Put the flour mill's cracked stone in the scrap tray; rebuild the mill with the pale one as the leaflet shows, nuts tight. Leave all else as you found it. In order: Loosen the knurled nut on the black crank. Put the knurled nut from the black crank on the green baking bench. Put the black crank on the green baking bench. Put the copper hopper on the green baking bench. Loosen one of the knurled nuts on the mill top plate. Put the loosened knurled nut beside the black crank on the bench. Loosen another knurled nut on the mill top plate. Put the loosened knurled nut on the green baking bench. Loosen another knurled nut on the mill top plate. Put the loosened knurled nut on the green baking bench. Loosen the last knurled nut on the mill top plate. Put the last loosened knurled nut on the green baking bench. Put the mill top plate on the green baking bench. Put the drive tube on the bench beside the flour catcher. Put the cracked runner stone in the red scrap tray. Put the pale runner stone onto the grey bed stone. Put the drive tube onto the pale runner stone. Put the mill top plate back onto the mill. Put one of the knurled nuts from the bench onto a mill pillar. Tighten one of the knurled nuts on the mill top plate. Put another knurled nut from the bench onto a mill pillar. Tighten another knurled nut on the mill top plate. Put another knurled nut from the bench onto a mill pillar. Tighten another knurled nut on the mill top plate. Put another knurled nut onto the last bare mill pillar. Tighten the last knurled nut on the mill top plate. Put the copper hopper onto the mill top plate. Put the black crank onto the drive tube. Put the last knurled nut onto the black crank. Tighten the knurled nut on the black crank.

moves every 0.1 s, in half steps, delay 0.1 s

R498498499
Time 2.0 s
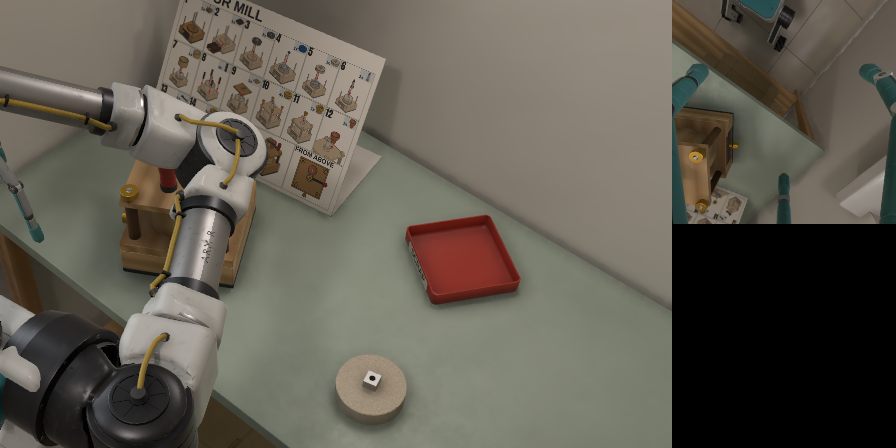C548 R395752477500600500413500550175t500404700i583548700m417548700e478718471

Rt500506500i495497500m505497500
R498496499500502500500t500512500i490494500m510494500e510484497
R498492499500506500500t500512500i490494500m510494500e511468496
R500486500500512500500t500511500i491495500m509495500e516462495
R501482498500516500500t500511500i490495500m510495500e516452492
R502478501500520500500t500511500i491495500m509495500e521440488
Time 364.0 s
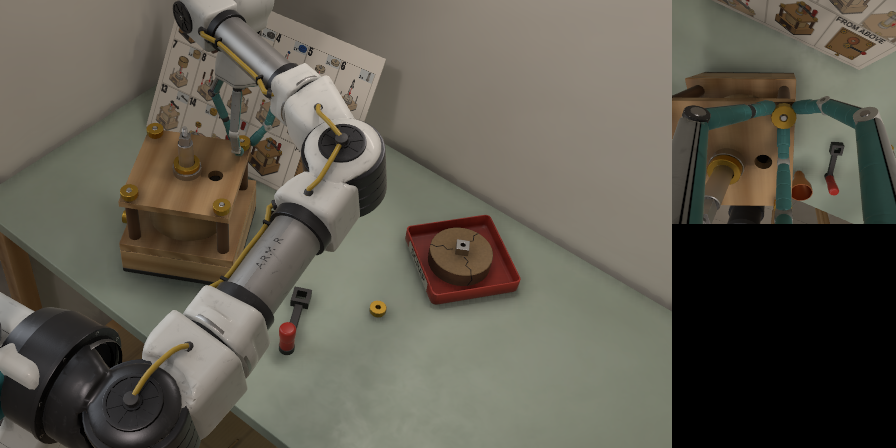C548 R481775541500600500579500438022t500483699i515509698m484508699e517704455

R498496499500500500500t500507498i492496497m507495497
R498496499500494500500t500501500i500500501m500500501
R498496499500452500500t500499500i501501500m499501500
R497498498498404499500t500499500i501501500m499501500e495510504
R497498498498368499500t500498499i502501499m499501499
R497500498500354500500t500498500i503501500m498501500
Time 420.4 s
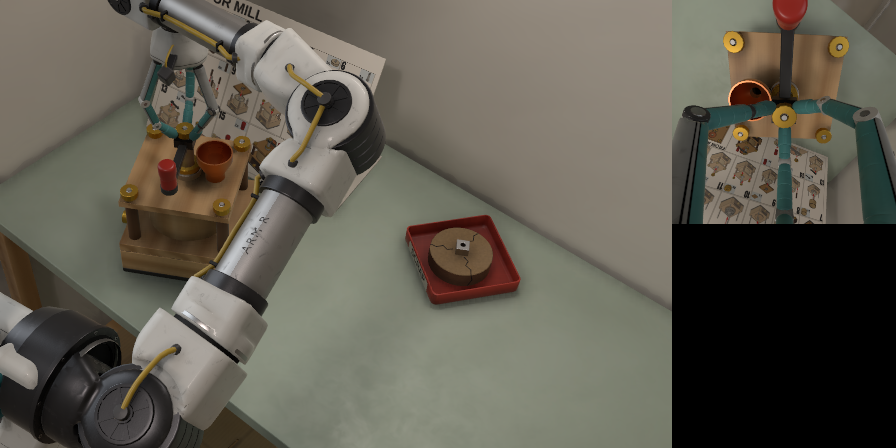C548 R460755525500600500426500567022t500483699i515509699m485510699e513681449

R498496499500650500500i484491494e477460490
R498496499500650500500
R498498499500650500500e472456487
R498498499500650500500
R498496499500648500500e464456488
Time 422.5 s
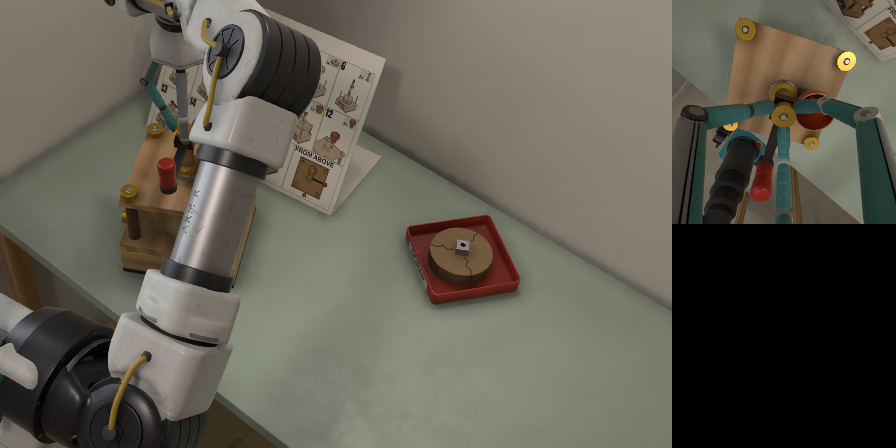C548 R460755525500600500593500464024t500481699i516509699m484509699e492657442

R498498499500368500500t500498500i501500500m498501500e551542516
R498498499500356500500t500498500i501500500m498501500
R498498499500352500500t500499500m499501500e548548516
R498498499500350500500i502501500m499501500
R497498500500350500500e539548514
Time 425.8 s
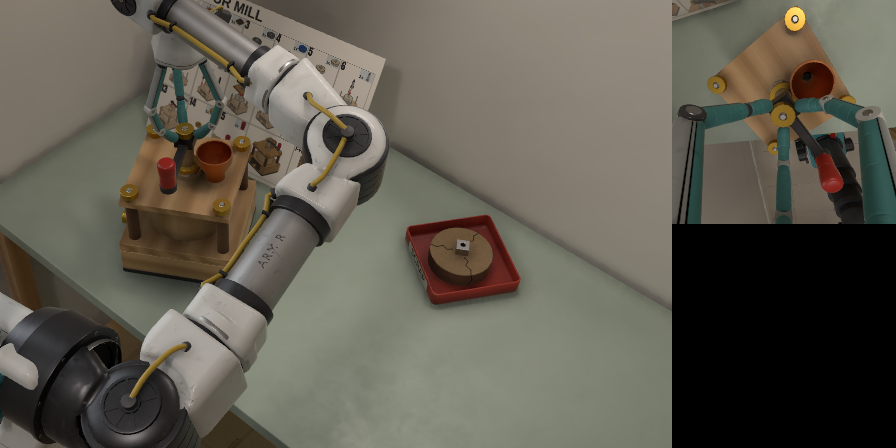C548 R460755525500600500526500403027t500480699i517510699m482510699e516698454

R498498499500628500500t500505499i493496498m507496498e496474495
R498498499500640500500t500511496i485492494m514492494
R497498500500644500500t500518494i478489491m522486490e495472494
R498498499500646500500t500514495i481491492m518486492
R498498499500646500500t500511497i484494494m514487494
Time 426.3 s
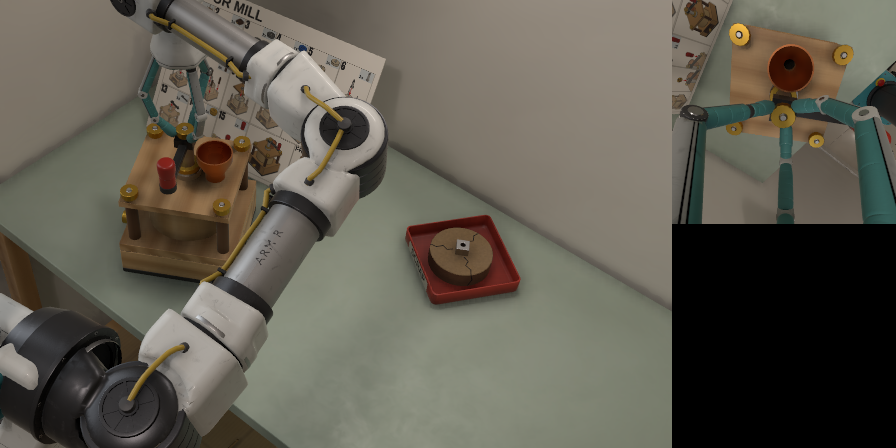C548 R460755525500600500443500418022t500482698i515507699m486511699e516693452

R498498499498646499500t500510497m513486494e490468493
R497498500498646499500i484495495
R497496500498646499500t500512496i481494493m516484492e486464492
R498496499500646500500t500514495i479492492m519483491
R500498500500646500500t500516495i477491491m521482490e486464492
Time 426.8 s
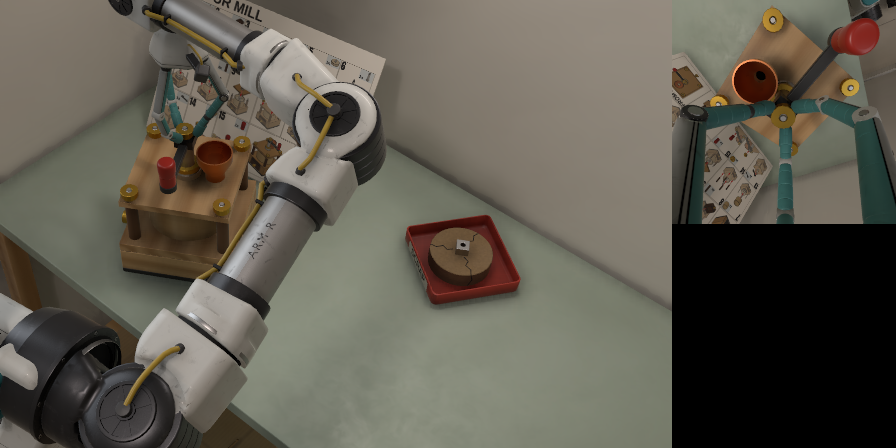C548 R460755525500600500401500512022t500482698i515507698m485511699e514686451

R500498500500646500500i477490491
R500496500501646498500e482460491
R500498500500646500500
R501498498500646500500e479462492
R501496498500646500500
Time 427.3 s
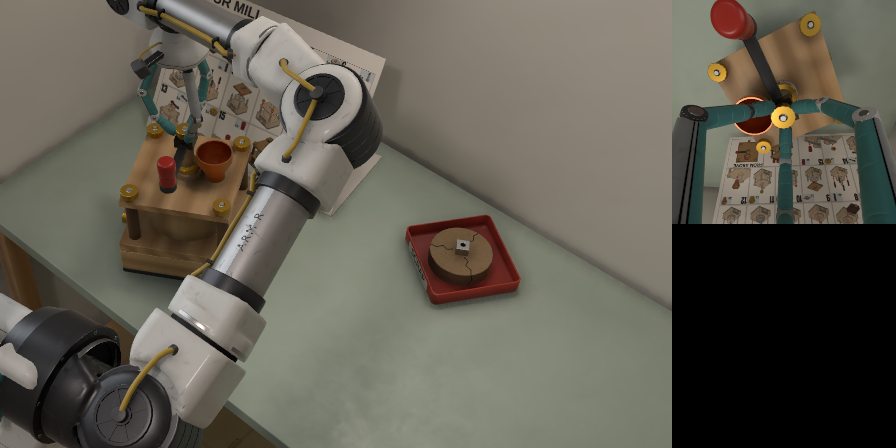C548 R460755525500600500465500594022t500483698i514508698m486511699e511678448

R501496498498646499500e468456489
R500496497498646499500i476492491m521481490
R500496497500646500500e463456490
R501498496500646500500
R499496494500646500500e457456488
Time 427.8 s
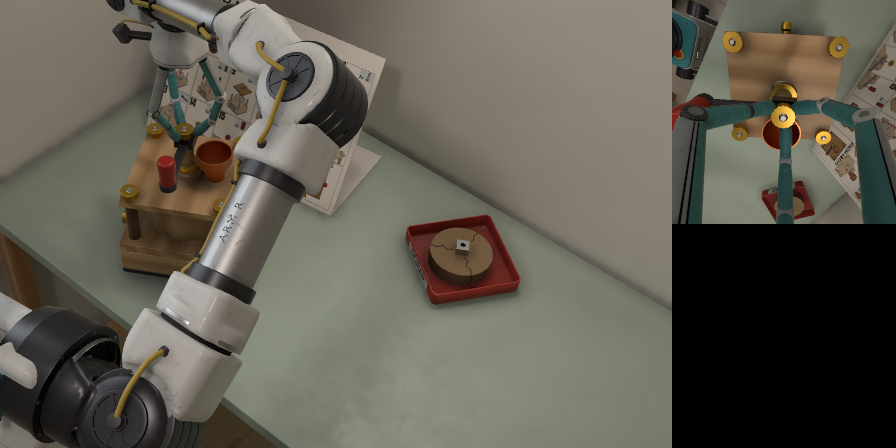C548 R460755525500600500567500574022t500482698i513509698m486511699e505669446

R498498496500646500500i478489491m520481490
R498496496500638500500e449460492
R498496496500598500500
Ri479488491
hold
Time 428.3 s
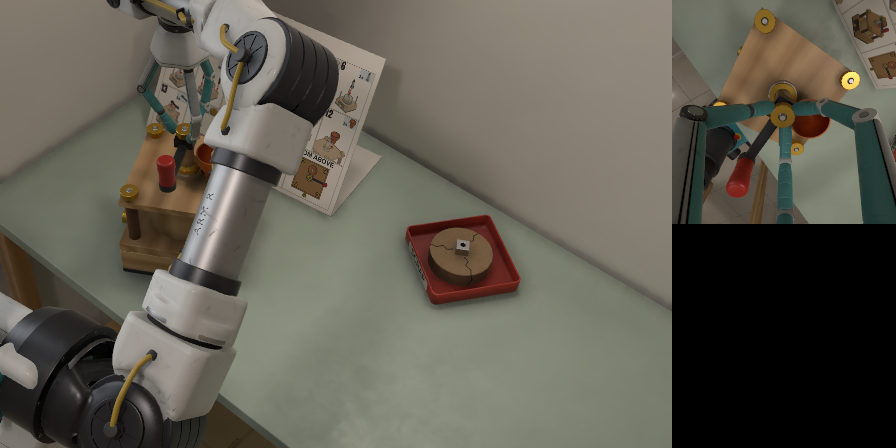C548 R460755525500600500598501482021t500482698i513509698m486510699e496660443

R495498496498504499500
hold
hold
Rt500517494m519481490
R495496496500512500500
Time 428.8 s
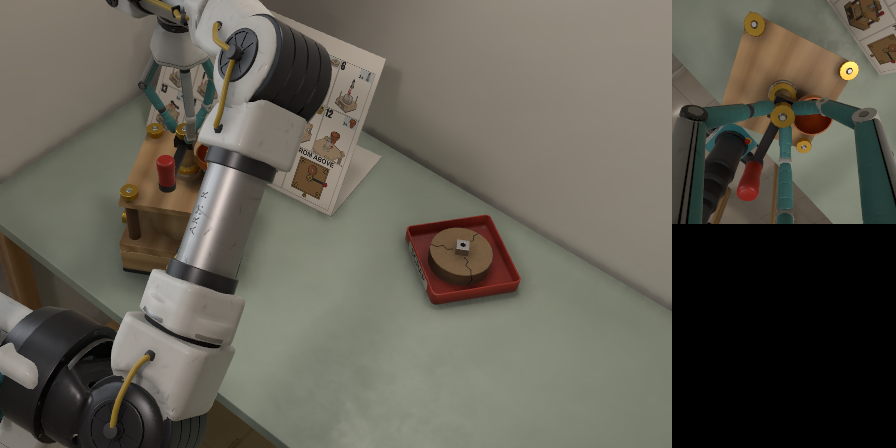C548 R460755525500600500597500475021t500482698i513509698m486510699e495659443

R495496496500538500500
R495496496500560500500
R495498496500572500500e467482498
R495498496500562500500t500518494i479489491m518480490
R495496496500540500500
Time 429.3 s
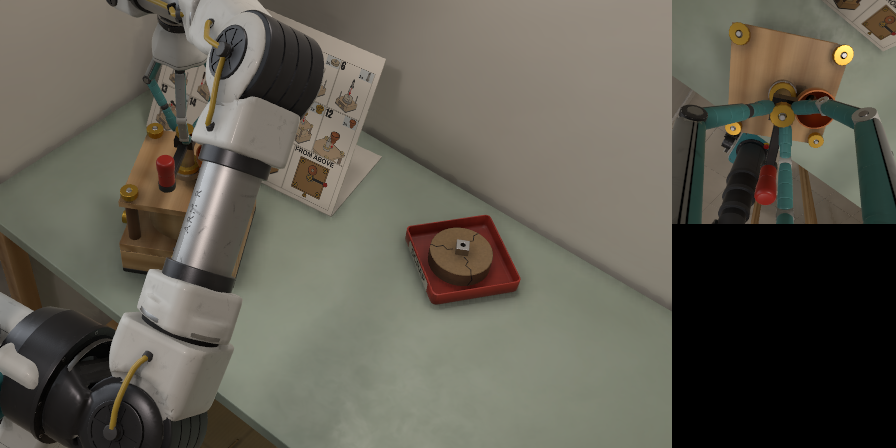C548 R460755525500600500586500449021t500481698i514508698m486510699e492657442

hold
R496496499
Rm517479491
hold
Rt500514496i484493494m514486494
Rt500505499i494497498m504495498
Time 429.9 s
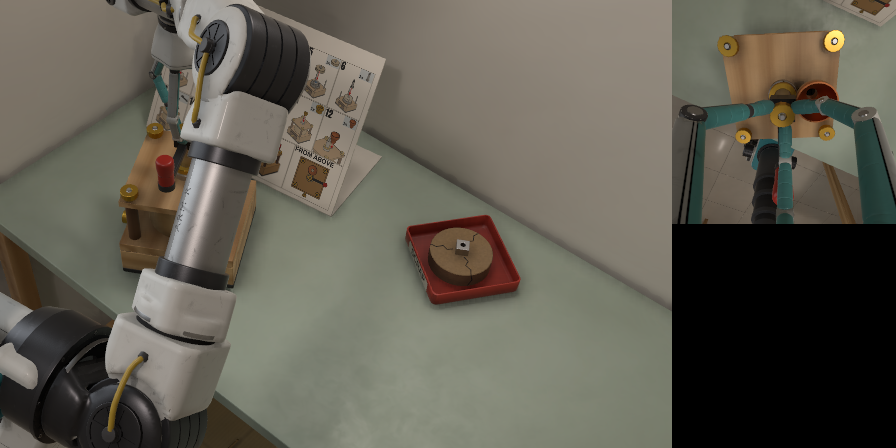C548 R460755525500600500576500435022t500481698i514507698m486510699e489655442

R496498499500496500500t500499500i501500500m499500500
R496498499500460500500t500499500i501500500m499500500
R496498499501420498500t500498500i501501500m498500500
R498498499501390498500t500498500m498500500e546534512
R498498499500378500500
R497498498500374500500t500501500e546540515
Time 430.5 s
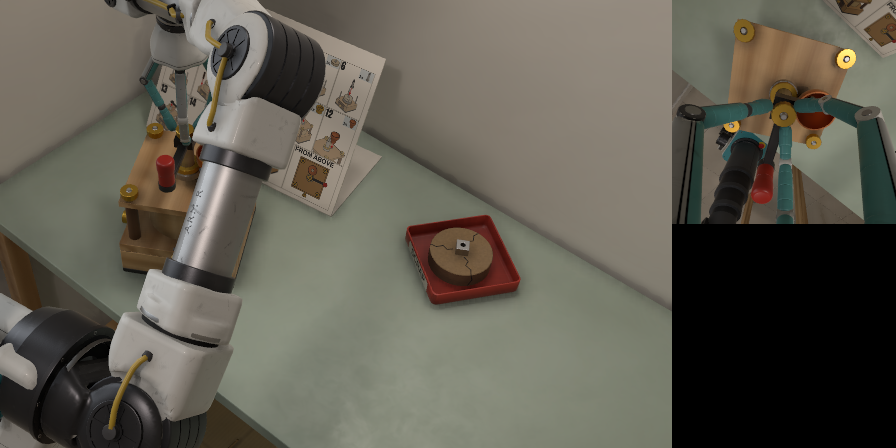C548 R460755525500600500594500467027t500478699i517510699m484511699e494658443

R498498499500374500500
R498498499500374500500e539540514
R497498498500374500500
R496498499500372500500i500499499e532542514
R497498498500372500500i500498499
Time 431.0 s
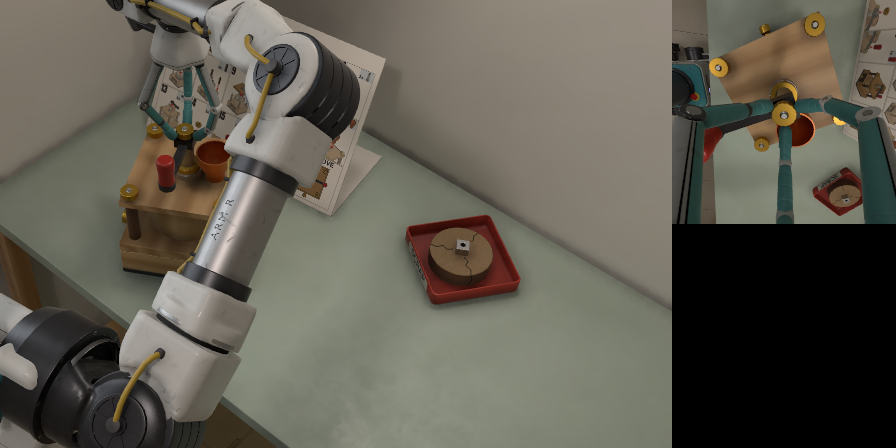C548 R460755525500600500582500557028t500479699i517510699m484512699e504667445

R498498499500374500500i499498499e526542515
R498500499500380500500t500501501i501501501m501498501
R498498499500414500500t500503501m502497501
R496498499500454500500t500504501i501501501m503497501
R496498499t500502499i497499499m503498498
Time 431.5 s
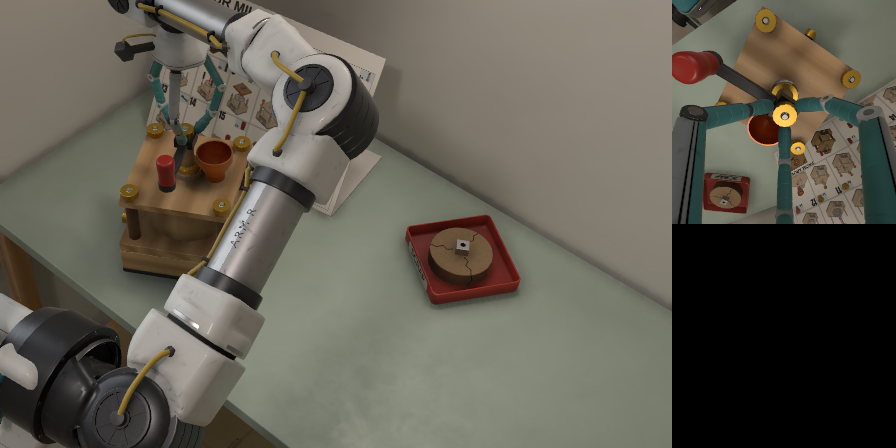C548 R460755525500600500507500600027t500481700i519511699m484510700e510675447

Rt500506497i490494497m510494496
Rt500507497i489494496m511494495
R496498499501504498500t500508498i489494497m513493496
R496498499501522498500t500509497i487493496m515493495
R496496499500542500500t500511497i485492495m517492494e490486497
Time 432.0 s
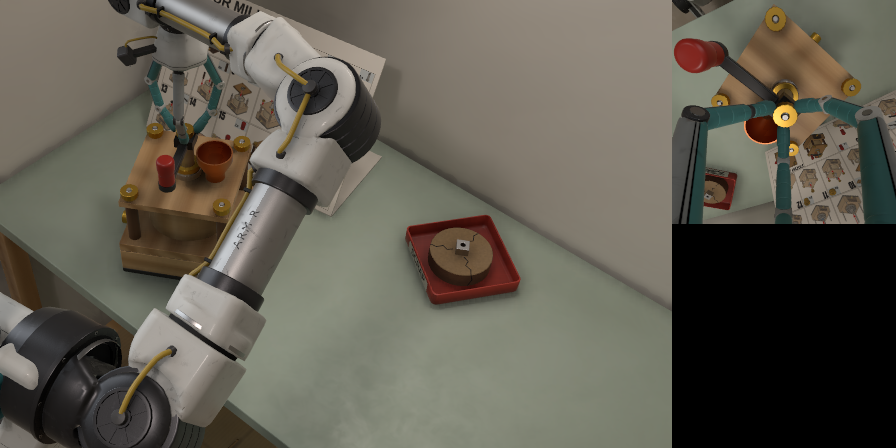C548 R460755525500600500501500600023t500483699i517509699m485508699e510676448

R496496499500558500500
R497496500500564500500i483494495m516490494
R497498500500564500500m515488494
R497498500500564500500i482496495m513486494e486482495
R497498500500566500500t500513496i480497494m515484493
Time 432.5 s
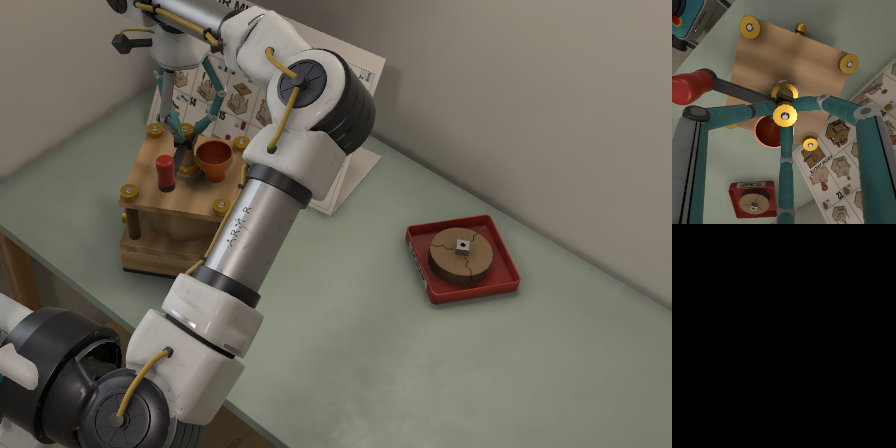C548 R460755525500600500538500592022t500483699i518506699m487511699e508672447

R497496500500562500500t500515494i477497492m517482491
R497498500500544500500t500517494i475496491m518480490
Ri475496491m518479490
hold
Ri474497491m517478490
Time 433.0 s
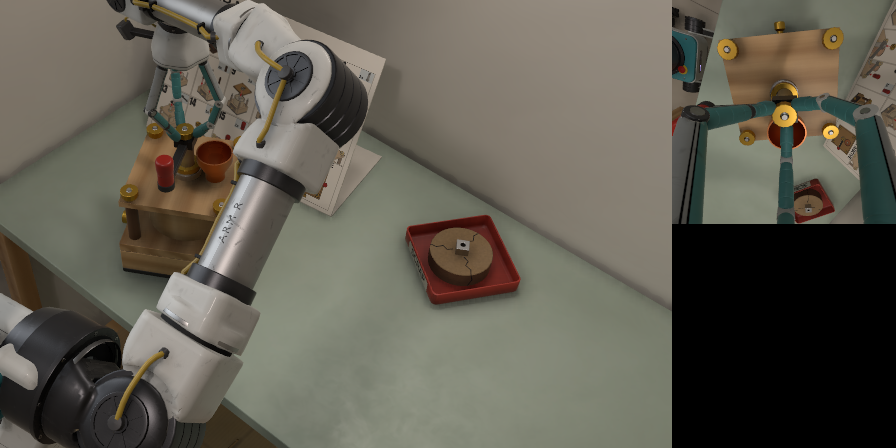C548 R460755525500600500570500572021t500483698i517506698m488511699e505669446

hold
Ri474498491m516477490
Rt500508498i487498497m509489496
Rt500501500i501499500m501501500
Rt500499500m500502500
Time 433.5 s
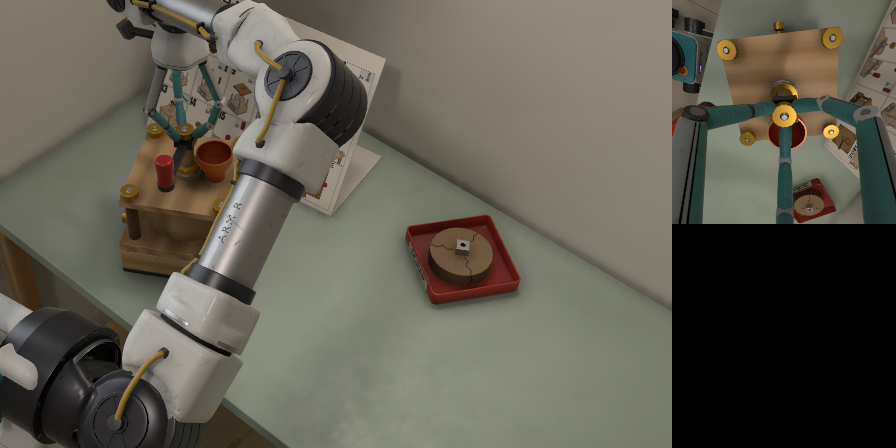C548 R460755525500600500570500571022t500483699i516507698m487510699e505669446

Rt500499500i501500500m499501500
Rt500499500i501501500m499501500
R497498498
Rt500500499
Rt500500499i499500500
R497484498t500496500i503502500m495502500
R497460498t500489501i508507500m488504500
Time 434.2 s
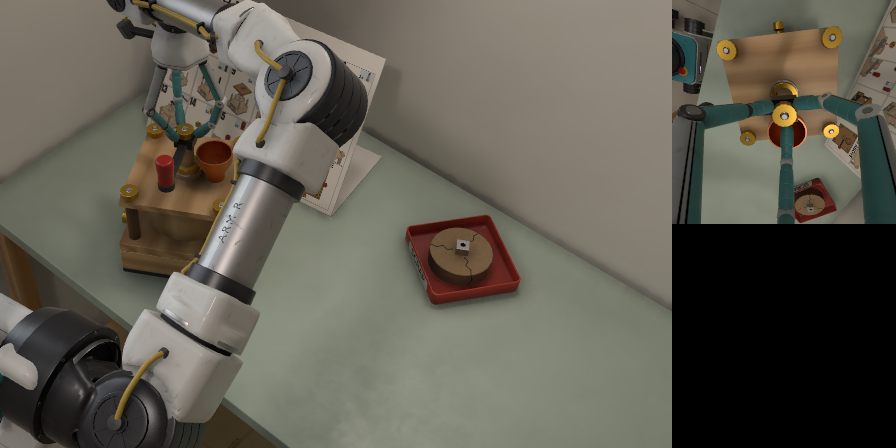C548 R460755525500600500570500571027t500480698i519507699m485513699e505669446

R498430483t500484501i513510500m484506500e497474480
R500406457t500487501i510509501m487505500e506456459
R503396430e518444439
R504396408i502502500
R504408401t500499500
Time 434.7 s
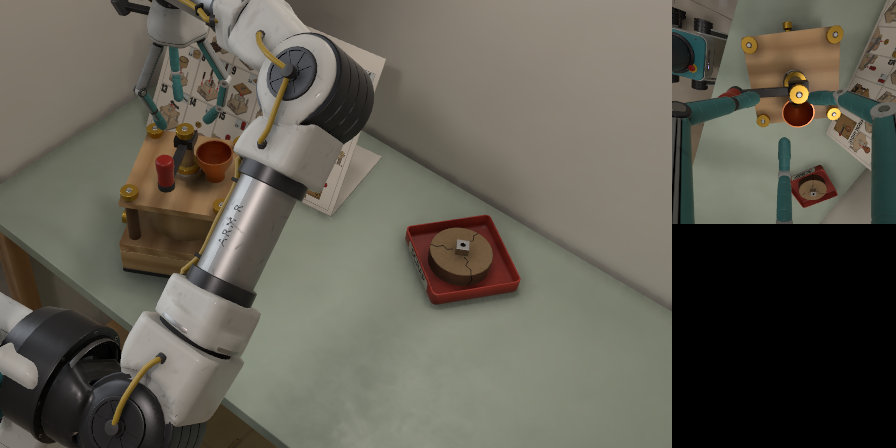C548 R460738517500600501570500571062t500462700i532518700m468519699e506661439

R502424407
R502446421
R500466440
R498484459
R498492479
